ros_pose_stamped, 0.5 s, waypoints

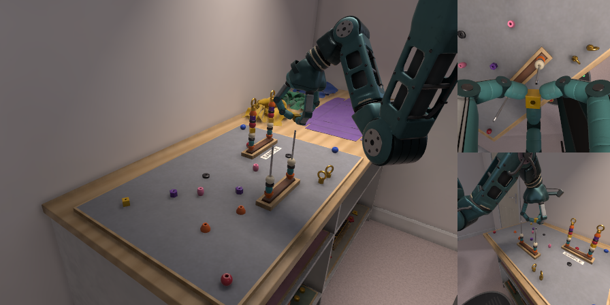R 379 -152 207, 12 3 -99, -97 -23 -12, 18, tips 0 -18 136, 15 8 136, -14 8 136. Base. Camera 45 607 510, 53 -73 -44, -80 -59 2
pose: {position: {x: 0.3794, y: -0.1519, z: 0.2071}, orientation: {x: -0.783, y: 0.619, z: -0.039, w: 0.048}}
gripper: {position: 0.0175}
thumb: {thumb_x: 0.0000, thumb_y: -0.0176, thumb_z: 0.1361}
index: {index_x: 0.0147, index_y: 0.0085, index_z: 0.1363}
middle: {middle_x: -0.0144, middle_y: 0.0083, middle_z: 0.1363}
base: {forward: 0.0000, left: 0.0000, turn_left: 0.000}

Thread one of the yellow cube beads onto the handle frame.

pose: {position: {x: 0.3801, y: -0.1536, z: 0.1748}, orientation: {x: -0.795, y: 0.603, z: -0.036, w: 0.049}}
gripper: {position: 0.0029}
thumb: {thumb_x: 0.0000, thumb_y: -0.0152, thumb_z: 0.1347}
index: {index_x: 0.0125, index_y: 0.0054, index_z: 0.1342}
middle: {middle_x: -0.0123, middle_y: 0.0063, middle_z: 0.1350}
base: {forward: 0.0001, left: 0.0000, turn_left: 0.000}
